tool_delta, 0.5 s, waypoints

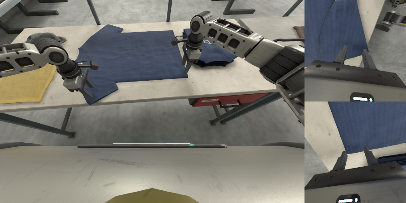R 181 405 434, 0 100 0, -9 0 100, 52. L -302 410 277, 0 100 0, 9 0 -100, 45. Base. Head 0 62. Camera 1257, 0 88 47, 100 0 0

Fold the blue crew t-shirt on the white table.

R502499526500501501491 L496501522 B500500500 E499499
